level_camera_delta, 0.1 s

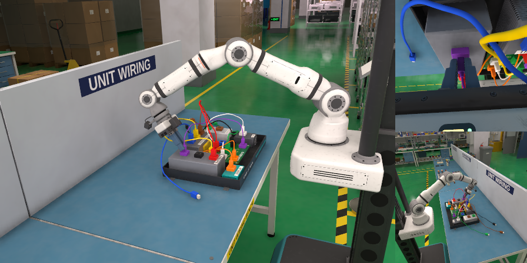R -79 526 1181, 53 82 -23, 39 1 92, 11. Base. Camera 636, -1 37 93, 100 4 0

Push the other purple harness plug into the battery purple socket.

R500500500500500500519
